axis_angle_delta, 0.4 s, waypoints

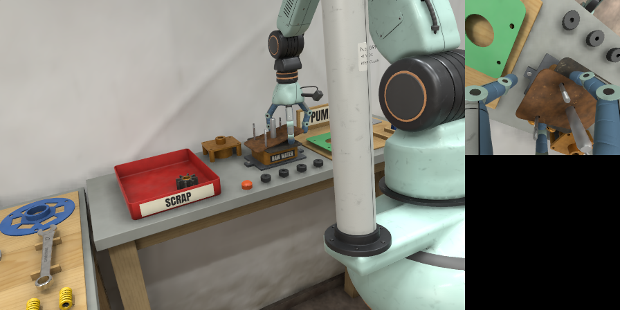R 419 -10 63, -1 -1 -100, 1 100 -1, 92, tips 0 -51 147, 49 26 147, -49 26 146. Base. Camera -411 515 408, 86 -35 -38, -41 -91 -9

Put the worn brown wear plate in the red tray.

position: 0.0 2.1 0.0; rotation: 1.00 -0.04 0.07 0.4; gripper: 7.2; thumb: 0.0 0.0 0.0; index: -1.7 0.4 -0.2; middle: 1.7 0.3 -0.1
base: 0.0 0.0 0.0
